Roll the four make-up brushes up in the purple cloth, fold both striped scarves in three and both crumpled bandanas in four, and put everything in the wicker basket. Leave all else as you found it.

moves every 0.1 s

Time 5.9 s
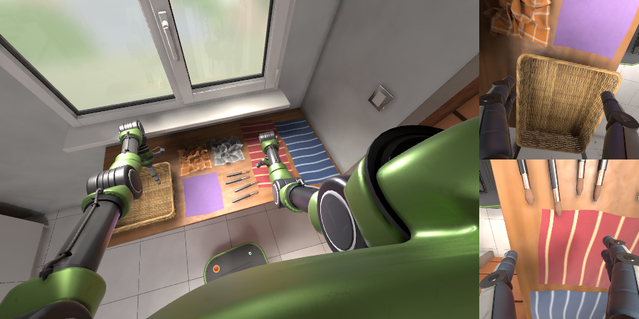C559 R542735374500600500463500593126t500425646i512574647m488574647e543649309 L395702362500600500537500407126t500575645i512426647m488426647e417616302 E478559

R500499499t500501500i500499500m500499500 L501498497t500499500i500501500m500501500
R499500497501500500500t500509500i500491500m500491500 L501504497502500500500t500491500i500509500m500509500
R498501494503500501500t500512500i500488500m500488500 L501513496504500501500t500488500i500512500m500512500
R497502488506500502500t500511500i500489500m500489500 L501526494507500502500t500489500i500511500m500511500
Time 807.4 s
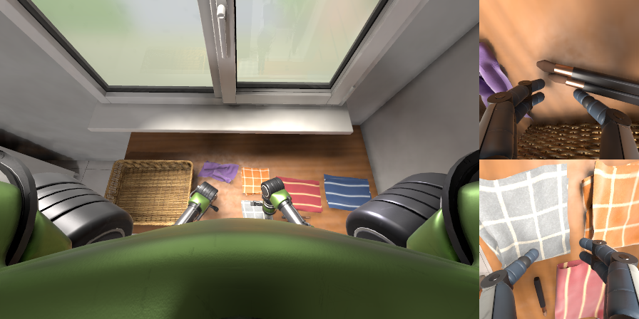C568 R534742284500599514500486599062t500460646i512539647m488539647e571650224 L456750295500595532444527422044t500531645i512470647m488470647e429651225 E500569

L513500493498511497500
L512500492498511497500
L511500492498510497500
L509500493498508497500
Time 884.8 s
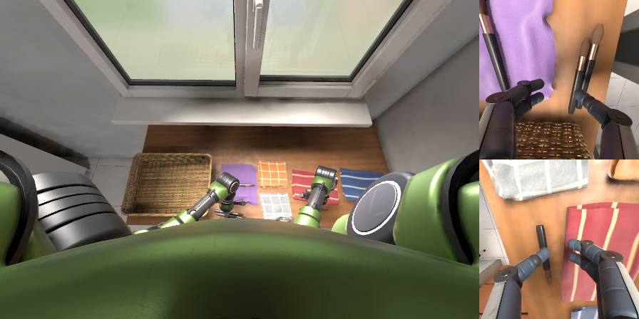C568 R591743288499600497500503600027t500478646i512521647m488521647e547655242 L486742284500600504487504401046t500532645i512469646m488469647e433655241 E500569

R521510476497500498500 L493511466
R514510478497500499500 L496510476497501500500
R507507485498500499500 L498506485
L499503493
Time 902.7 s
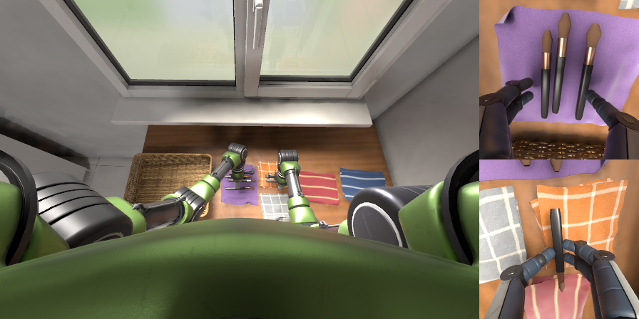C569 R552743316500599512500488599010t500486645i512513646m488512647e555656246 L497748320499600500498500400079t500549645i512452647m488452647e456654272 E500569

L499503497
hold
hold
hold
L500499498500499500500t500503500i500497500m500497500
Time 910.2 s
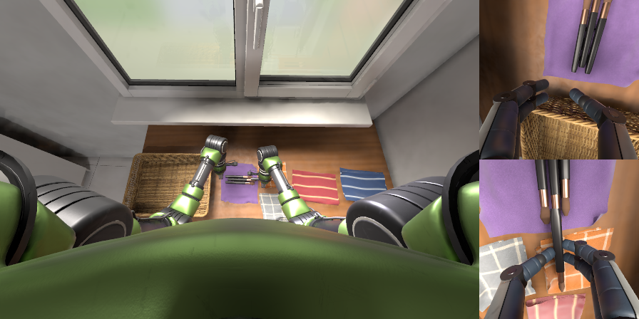C569 R529742319501600510500490600010t500486645i512513646m488512647e555656253 L475727331501598522500522402032t500525646i512476647m488476647e446656256 E500569

R458500502498501501500 L467486509504500501500
R456500503 L468487509504500501500
R455501502498501501500 L468489509504500501500
R455501502498501501500 L469491508504500501500
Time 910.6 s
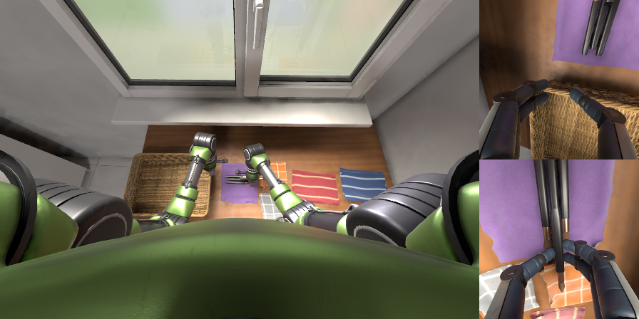C569 R515742320501600508501492600010t500486645i512513646m488512647e551656260 L464723334500597526500526403032t500525646i512476647m488476647e445656253 E500569

R456502502498501501500 L471493508
R459503502497500500500 L475495508503499500500
R464505501496500500500 L478496508
R471507501496500501500 L483498506
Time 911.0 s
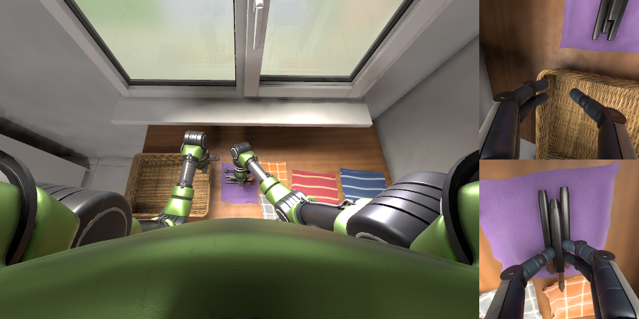C569 R502744321501600505502495600010t500486645i512513646m488512647e545654269 L457722337500596529500529404032t500525646i512476647m488476647e445656252 E500569

R479508501497500501500 L489499504501500501500
R489506500 L494499502
hold
hold
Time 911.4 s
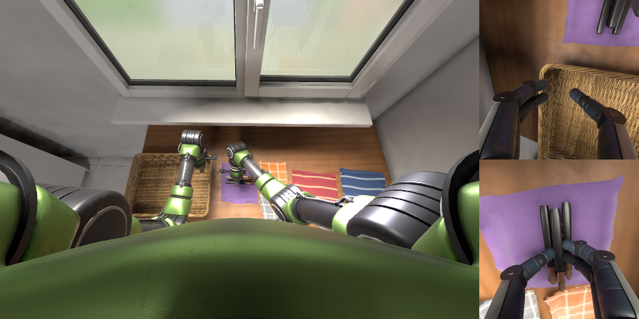C569 R497746321501600502502498600010t500486645i512513646m488512647e541653273 L453721338500596529500529404032t500525646i512476647m488476647e445656253 E500569

hold
R500499500
hold
hold
R500500499
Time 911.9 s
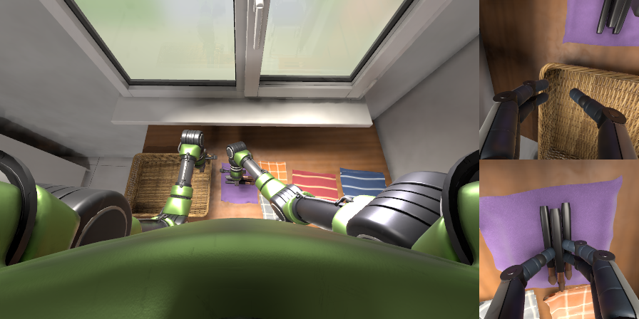C569 R497746321500600502502498600010t500486645i512513646m488512647e541653273 L453721338500596529500529404032t500525646i512476647m488476647e445656253 E500569

R500501499
R501502499499500500500
R501503500
R501503500
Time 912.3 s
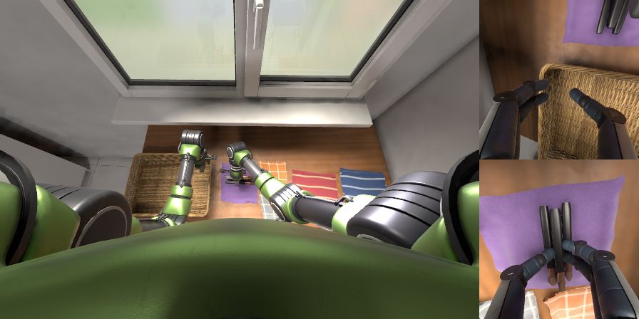C569 R497747322500600501502499600010t500486645i512513646m488512647e541653274 L453721338500596529500529404032t500525646i512476647m488476647e445656253 E500569

R500504500
R500504500500501500500
hold
R501502499
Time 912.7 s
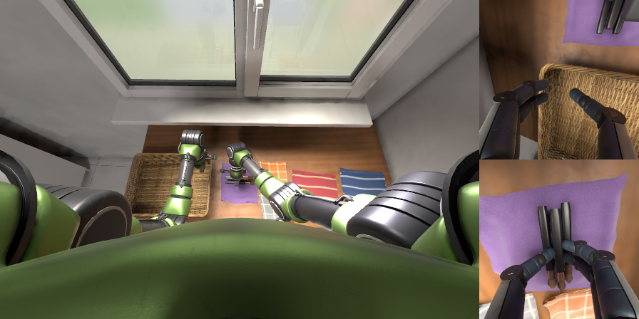C569 R497748322500600501502499600010t500486645i512513646m488512647e540652275 L453721338500596529500529404032t500525646i512476647m488476647e445656253 E500569

hold
Rt500511496i500489495
hold
hold
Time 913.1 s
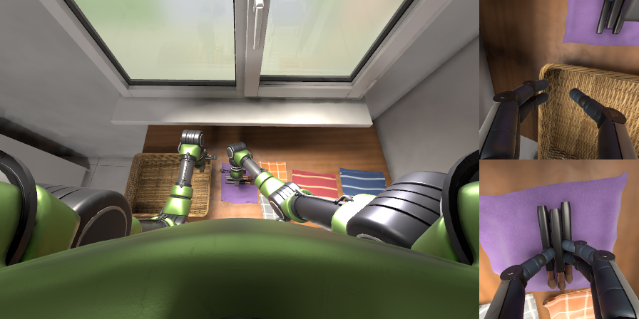C569 R497748322500600501502499600010t500485645i512512646m488512647e540652275 L453721338500596529500529404032t500525646i512476647m488476647e445656253 E500569

Rt500510496i500490496m500490496
Rt500505498i500496498m500496498
Rt500499500i500501500m500501500
Rt500498500i500502500m500502500
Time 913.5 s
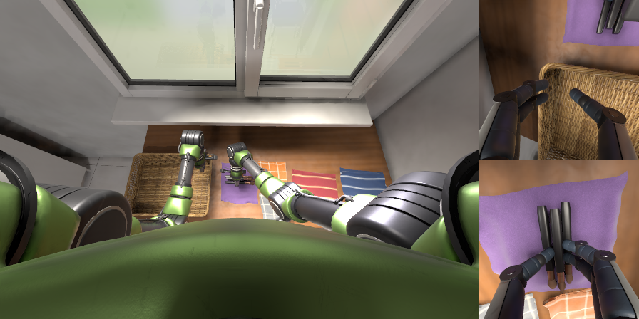C569 R497748322500600501502499600012t500484646i512514646m488513647e540652275 L453721338500596529500529404032t500525646i512476647m488476647e445656253 E500569

Rt500497500i500503500m500503500
Rt500497500i500504500m500504500
Rt500491500i500509500m500510500
Rt500493500
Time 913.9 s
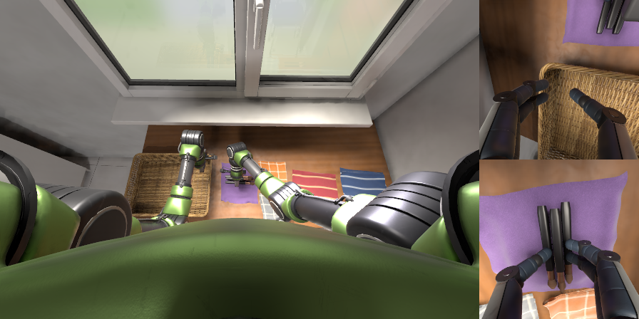C569 R497748322500600501502499600025t500478646i512520646m488520647e540652275 L453721338500596529500529404032t500525646i512476647m488476647e445656253 E500569

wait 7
R500499499
hold
hold
hold
hold
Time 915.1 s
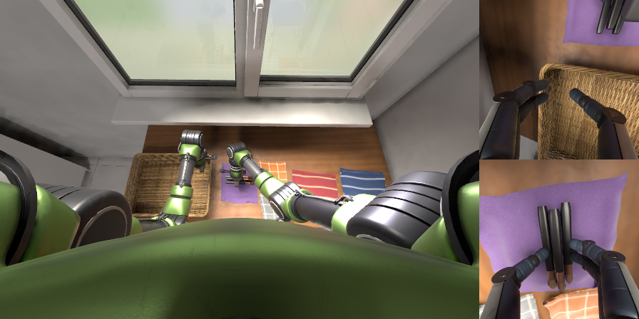C569 R497748322500600501502499600032t500475646i512523646m488524647e540652275 L453721338500596529500529404032t500525646i512476647m488476647e445656253 E500569

R501493500t500502500i500499500m500499500 L505500500t500498500i500501500m500501500
R501487500502500500500t500504499i500497499m500496499 L511500500499500500500t500496499i500504499m500504499
R501483499503499500500t500503500i500497500m500496500 L518502501t500496500i500504500
R503483499504499500500t500503499m500496499 L524503501498500500500t500497499i500503499
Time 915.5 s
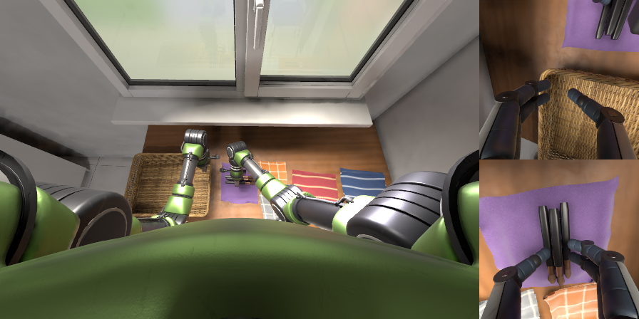C569 R497745322500600503502497600027t500478645i512521646m488521647e541653273 L456722338500596529500529404026t500522645i512479646m488479646e445656254 E500569

R511485503504499500500t500508498i500494499m500494498 L528504502498500500500t500495499i500504499m500504499
R521490506503499500500t500501500i500499500m500499500 L530505502497500500500t500499500i500501500m500501500
R530493511503499500500t500504499i500496499m500496499 L530506502497500499500t500496499i500503499m500503499
R536496514t500497501i500501501m500502501 L528509502497500499500t500502501i500499501m500499501
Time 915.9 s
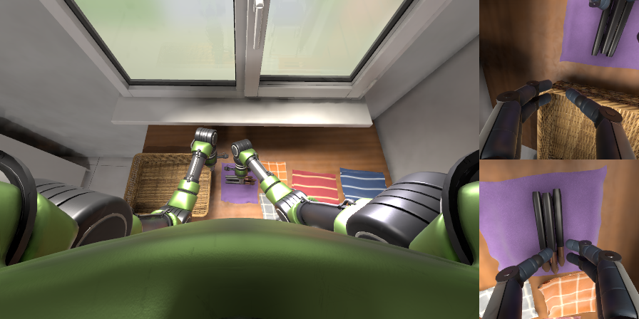C569 R504741325500600507501493600018t500482644i512518646m488517646e545654269 L467724339500597525500525403019t500518645i512482646m488482646e446656258 E500569

R535497516502499500500 L523511503496500499500
R532498517 L517514503495500500500
R527500520 L512519503493500500500
R522502523499500499500 L508526504491501500500
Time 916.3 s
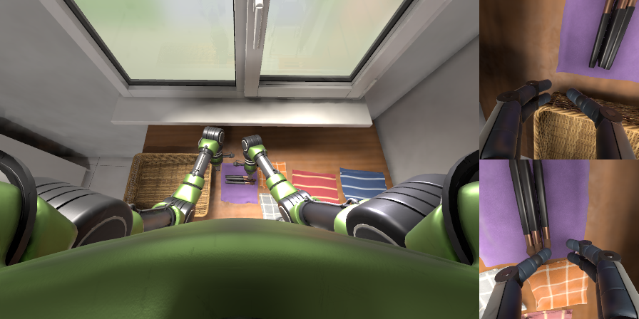C569 R514741331499600508500492600022t500480645i512519647m488519646e547655269 L473730341499598519500519402023t500520646i512480647m488480647e448656265 E500569

R518504524498500499500 L505531505490500500500
R514506523498500499500 L504534505490500499500
R511509518497500499500 L502534503491500499500
R507512512497500500500 L501531502492500500500
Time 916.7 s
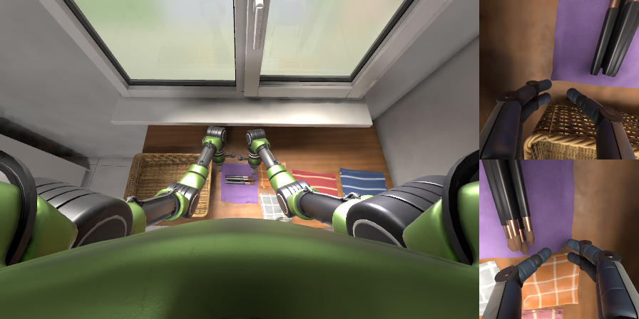C569 R519743338500600505500495600023t500480645i512519647m488519646e546653277 L474740342500600508500508400023t500520646i512480647m488480647e452653276 E500569

R503514507497500500500 L500524501494500500500
R501513503498500500500 L500517500496500500500
R501509501 L500509499
L500504499499500500500
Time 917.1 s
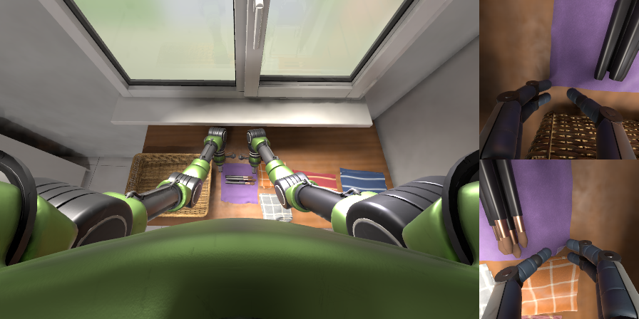C569 R520748340500600502500498600023t500480645i512519647m488519646e544650284 L474747342500600502500502400023t500520646i512480647m488480647e454650284 E500569

hold
R500499499500500500500
hold
hold
R500500500 L501500500
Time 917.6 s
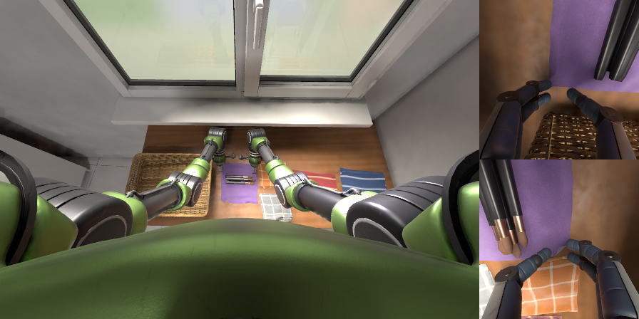C569 R520748340500600502500498600023t500480645i512519647m488519646e544650284 L474748342500600502500502400023t500520646i512480647m488480647e454650285 E500569

R501502500 L501502500
R501504501 L502504500
R502506501 L503506500
R502507500499500500500 L504507501
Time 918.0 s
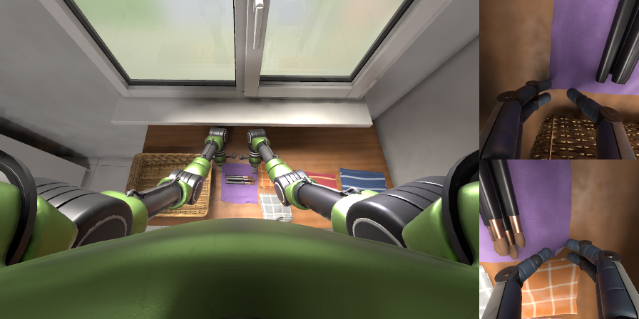C569 R520749340500600502500498600023t500480645i512519647m488519646e544650286 L475749342500600502500502400023t500520646i512480647m488480647e454649287 E500569

R503508500 L504508501499500500500
R502506500 L503506501
R502505501 L502504501
L501502499
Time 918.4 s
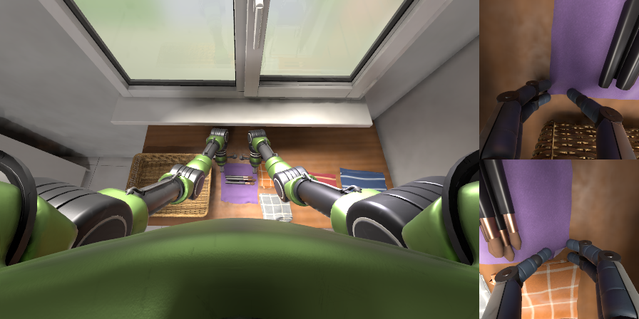C569 R521752341500600501500499600023t500480645i512519647m488519646e543648289 L476752343500600501500501400023t500520646i512480647m488480647e456648290 E500569

hold
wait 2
L500500499
R500501499 L500501499
R500502499 L500502500
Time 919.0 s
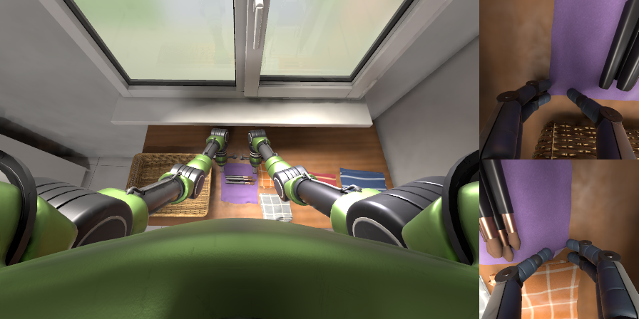C569 R521752341500600501500499600023t500480645i512519647m488519646e543648289 L476752343500600501500501400023t500520646i512480647m488480647e456647291 E500569

R500503499 L500503499
R500503499 L500503499
R500503499 L500503499
R500503499t500500501 L500503499
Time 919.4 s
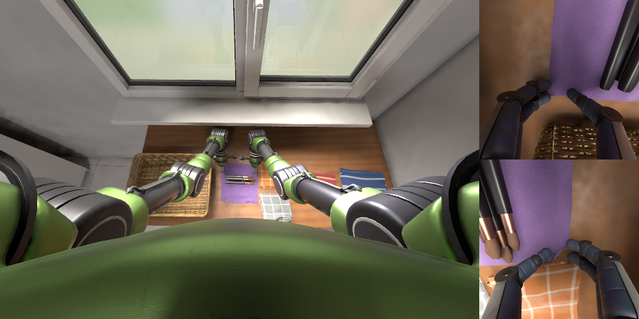C569 R521753341500600501500499600022t500480645i512519647m488519646e543647291 L476753343500600501500501400023t500520645i512480647m488480647e456647293 E500569

hold
Rt500499501
hold
Rt500499501
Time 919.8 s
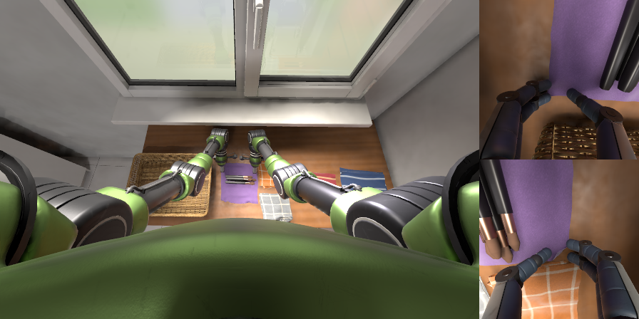C569 R521753341500600500500500600022t500480645i512519647m488519646e543647292 L476753344500600500500500400023t500520645i512480647m488480647e457646294 E500569

Ri500501500
Rt500503501i500496500m500496500 Lt500497501i500505500m500504500
Rt500504500i500495500 Lt500496500i500506500m500505500
R500502499t500502500i500495500m500495500 L500502499t500496500m500505500
Rt500498500i500495500m500495500 Lt500495500i500506500m500505500
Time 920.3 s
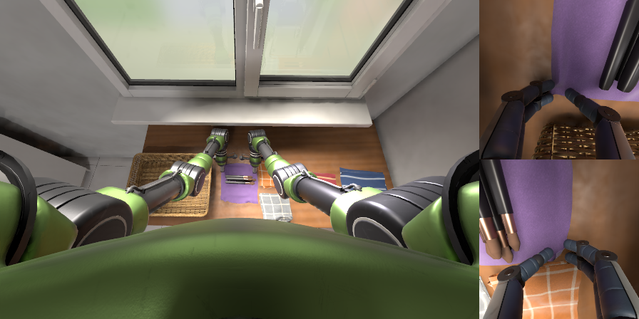C568 R521753341500600500500500600016t500483645i512515647m488515646e543647292 L476753344500600500500500400015t500517645i512486647m488485647e457646294 E500569

Ri500495500m500495500 Li500506500m500505500
Ri500495500m500495500 Lt500496500i500506500m500505500
Ri500495500m500495500 L499501499t500496500i500506499m500505500
Ri500494500m500495500 Lt500496500i500506499m500505500
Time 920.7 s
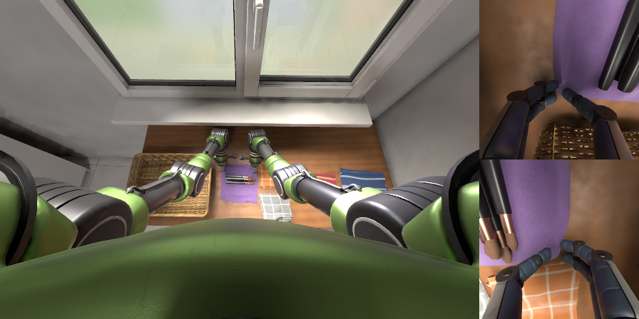C569 R521753341500600501500499600012t500481645i512510647m488509647e543647291 L476753343500600501500501400005t500513645i512491647m488491647e456647293 E500569

Ri500495500m500495500 Lt500496500i500506499m500505500
Ri500494500m500495500 L500502499t500496500i500505500m500505500
Ri500494500m500495500 Lt500496500i500505500m500505500
Ri500494500m500495500 L500502499t500496500i500505500m500505500
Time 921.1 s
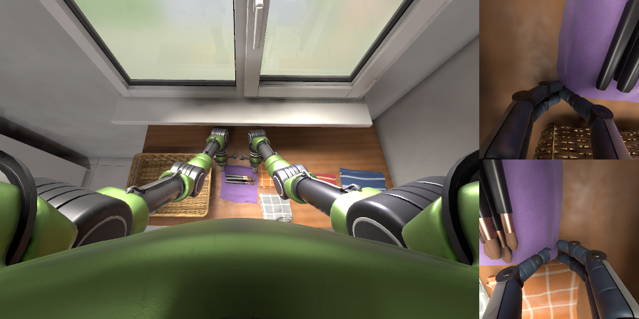C569 R521753341500600501500499600006t500481645i512504647m488504647e543647291 L476753343500600501500501400000t500509645i512497647m488496647e456647293 E500569

Rt500502500i500497499m500497499 Lt500496500m500504500
Rt500511497i500492496m500492496 Lt500496498i500504498m500503498
Rt500519493i500487493m500487493 Lt500488494i500510495m500510495
Rt500519491i500486492m500486492 Lt500481489i500516491m500515492
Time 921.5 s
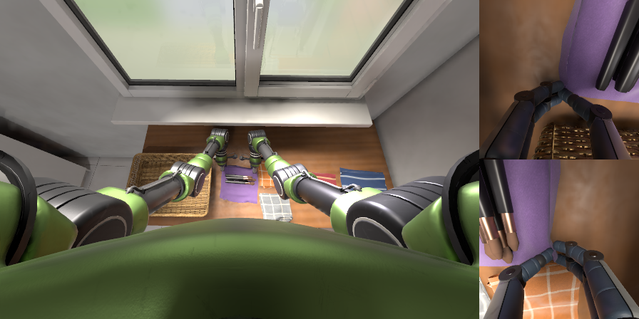C569 R521753341500600501500499600000t500487643i512500645m488499645e543647291 L476753343500600501500501400000t500506644i512499646m488499646e456647293 E500569

Lt500480489i500517491m500516492
R500502499t500516493m500488494 Lm500514493
hold
L499502498i500515492
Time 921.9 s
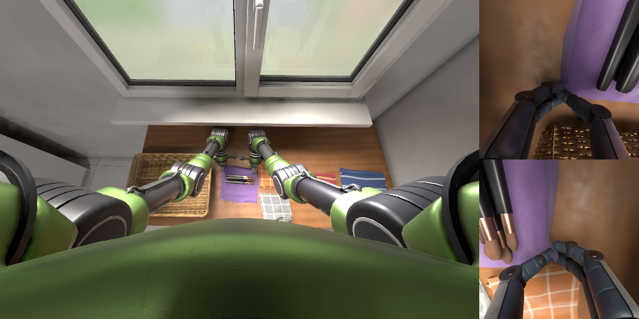C569 R521753341500600501500499600000t500487643i512499645m488498644e543647291 L476753343500600501500501400000t500505644i512500646m488501645e456647293 E500569

hold
hold
R500502499
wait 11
R501501498 L499501498
R501499498 L499499498
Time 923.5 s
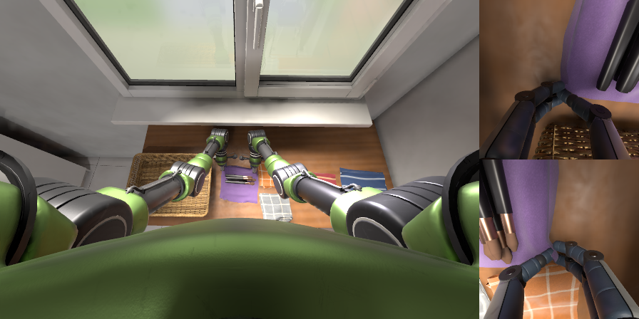C569 R521753341500600501500499600000t500487643i512499645m488498644e542647291 L476753343500600501500501400000t500505644i512500646m488501645e456647293 E500569

R501496497 L499496497
R501493496501500500500 L500493496501500500500
R500491495 L500491494
R500490494 L500490493
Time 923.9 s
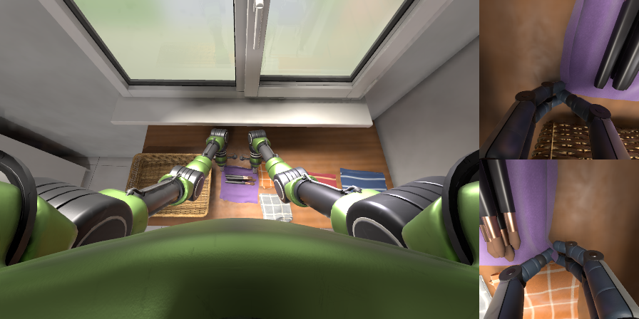C569 R521752340500600501500499600000t500487643i512499645m488498644e544649287 L476752342500600501500501400000t500504643i512501646m488501645e455648288 E500569

R500491493501500500500 L500491493501501500500
R500491493 L500492493
R500492493502501500500 L500493492501500500500
R500493492 L500493492
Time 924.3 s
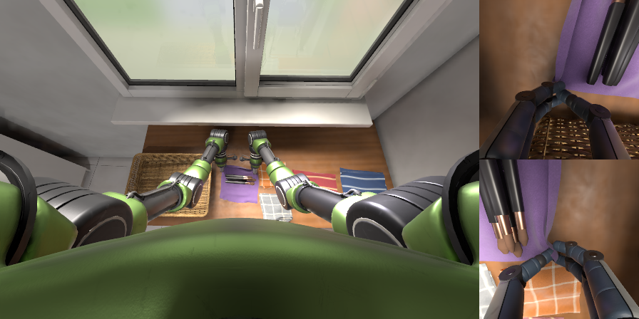C569 R521748338500600502500498600000t500487643i512499645m488498644e545651282 L476748340500600502499502400000t500504643i512501646m488501645e454651284 E500569

R501494490502500500500 L500494490502500500500
R500494489 L500494489
R500495489501500500500 L499495488502500500500
R500496489501500500500 L500495489t500487493i500509494m500509494
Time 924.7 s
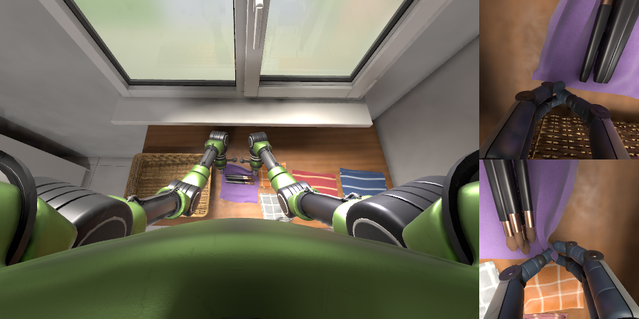C569 R521746335500600504500496600000t500487643i512499645m488498644e547653276 L476746337500600504499504400000t500504643i512501646m488501645e453653278 E500569

R500497491 L500497490
R500498493501500500500 L500498493t500488494i500508495m500508495
Lt500492496i500505497m500505497
L500499498t500499500i500500499m500500499
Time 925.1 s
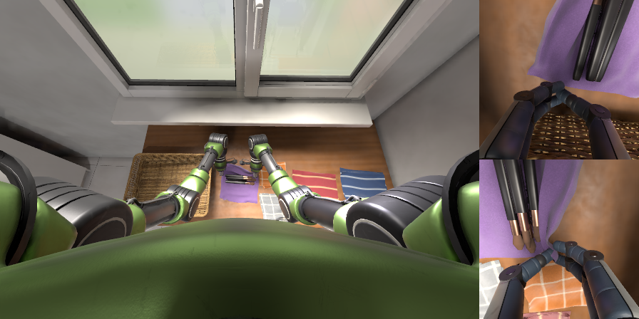C569 R521746333500600505501495600000t500487643i512499645m488498644e548654273 L476746335500600505500505400000t500504643i512499645m488499645e452654274 E500569

Lt500501501i500498501m500498501
Li500499500
Lt500501500
hold
L500500500t500502500i500498500m500498500
L501500501t500509501i500490501m500490501
L501499503t500517501i500481501m500481501
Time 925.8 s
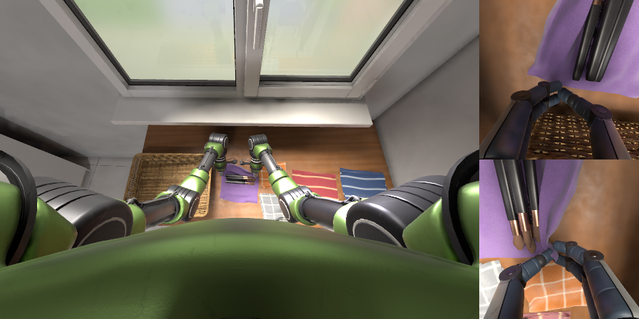C569 R521746333500600505501495600000t500487643i512499645m488498644e548654273 L476746335500600505500505400000t500508644i512494646m488494646e452654275 E500569

L502499505t500518501i500481501m500481501
L503499507m500487500
L503500508
L503500508t500501500
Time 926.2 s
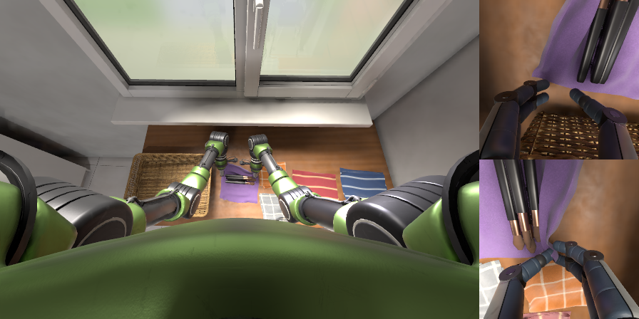C569 R521746333500600505501495600000t500487643i512499645m488498644e548654273 L477746337500600505500505400031t500525645i512477647m488477647e453653277 E500569

L504499509499500500500
L504500509
L505501510499500500500
L505503509499500500500
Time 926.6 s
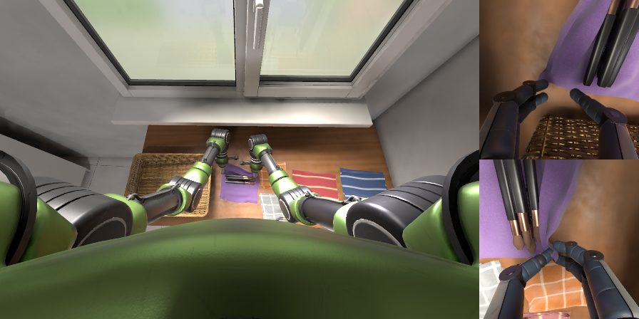C569 R521746333500600505501495600000t500487643i512499645m488498644e548654273 L478746340500600504500504400032t500525645i512476647m488476647e454651282 E500569

L504504507498500500500
L503504505
L502505502
L501506500
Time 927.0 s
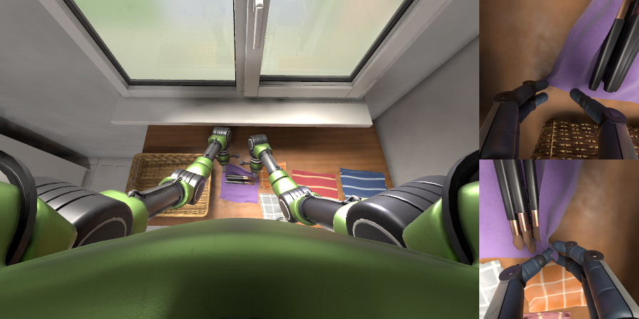C569 R521746333500600505501495600000t500487643i512499645m488498644e548654273 L479747342500600502500502400032t500525645i512476647m488476647e456649287 E500569

R500499498 L500506499
hold
hold
L500500500
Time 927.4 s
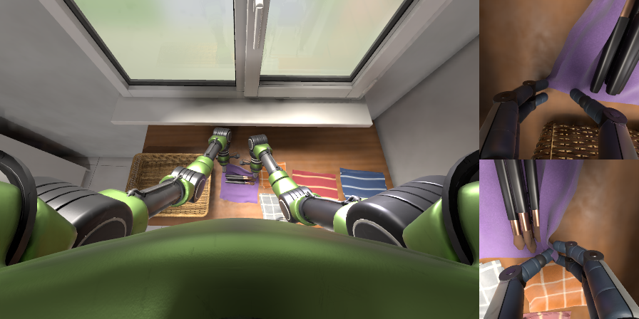C569 R521746332500600505501495600000t500487643i512499645m488498644e548654273 L479749343500600502500502400032t500525645i512476647m488476647e456648289 E500569

hold
hold
hold
L500500498
L500501498
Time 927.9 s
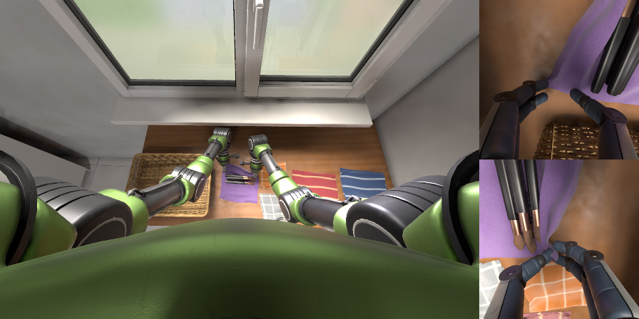C569 R521746332500600505501495600000t500487643i512499645m488498644e548654273 L479749343500600502500502400032t500525645i512476647m488476647e457648289 E500569

L501503497
L501504497
L501504497
L501504498
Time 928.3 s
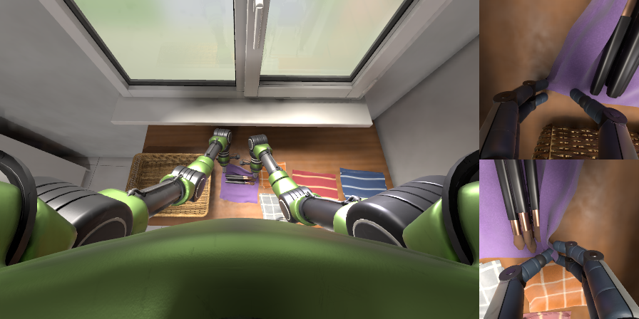C569 R521746332500600505501495600000t500487643i512499645m488498644e548654273 L480751342500600502500502400032t500525645i512476647m488476647e457648289 E500569

L501503498
L501502498
hold
hold
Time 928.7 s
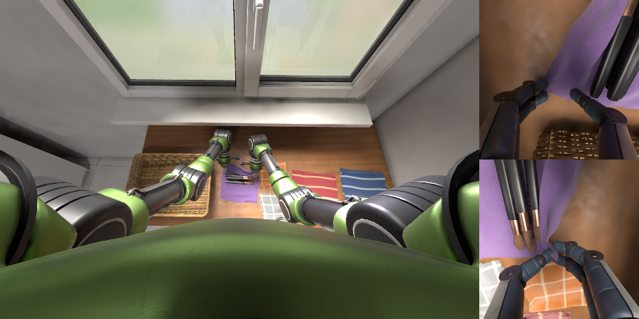C569 R521746332500600505501495600000t500487643i512499645m488498644e548654273 L480752342500600502500502400032t500525645i512476647m488476647e457648290 E500569

hold
L500500499
L500501499
L500502499
L500503499
L500503499
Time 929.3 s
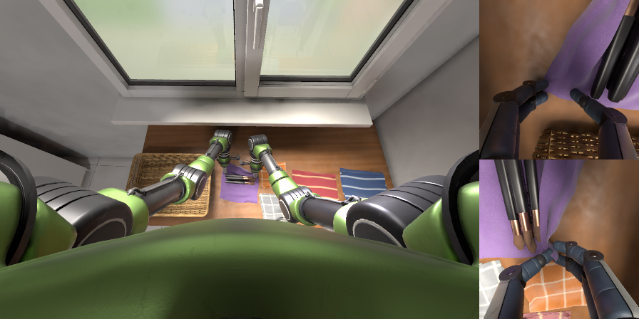C569 R521746332500600505501495600000t500487643i512499645m488498644e548654273 L480753342500600502500502400032t500525645i512476647m488476647e457647291 E500569

L499503499
hold
hold
Li500500499
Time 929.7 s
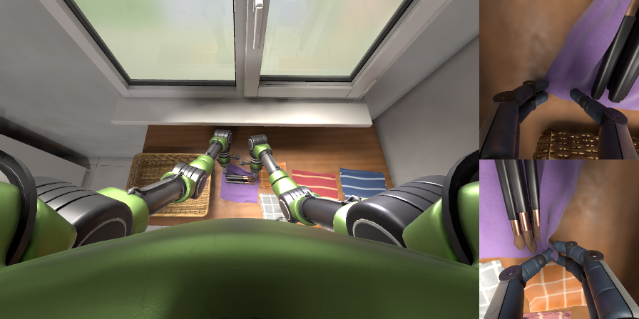C569 R521746333500600505501495600000t500487643i512499645m488498644e548654273 L480753342500600502500502400032t500525645i512476647m488476647e458647292 E500569

Lt500500501
hold
Li500500501
Li500500501
Lt500495501i500504501m500505500
